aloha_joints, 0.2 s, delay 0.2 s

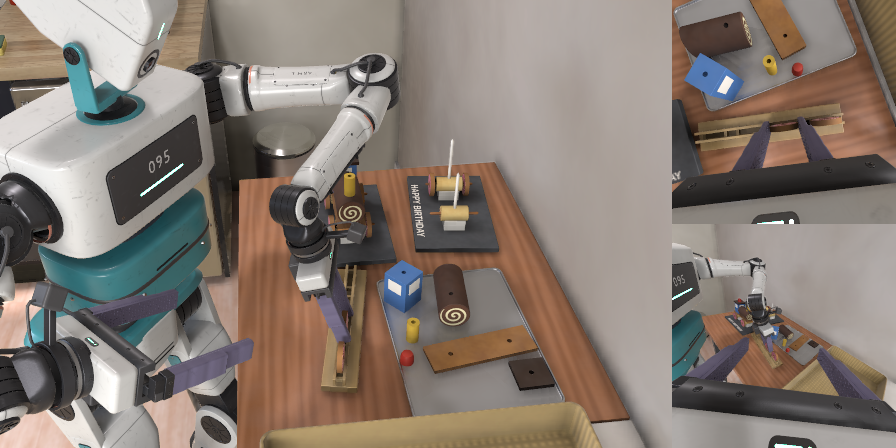R joints 28 50 15 112 -61 92 -35, 400 -222 319, 21 91 -35, 98 -21 4, 128. L joints 98 26 -107 119 -105 83 119, 413 100 45, 26 12 -96, 41 -91 0, 51. Torso joints 373. Base. Camera 846 -671 929, -40 69 -60, 87 49 -2
[1.708, 0.452, -1.864, 2.073, -1.836, 1.445, 2.080, 0.40, 0.492, 0.869, 0.269, 1.960, -1.063, 1.606, -0.611, 1.00, 0.373, 0.000, 0.000, 0.000]

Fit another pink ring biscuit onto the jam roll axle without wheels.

[1.753, 0.473, -1.819, 2.089, -1.772, 1.480, 2.056, 0.38, 0.492, 0.869, 0.269, 1.960, -1.063, 1.606, -0.610, 1.00, 0.373, 0.000, 0.000, 0.000]
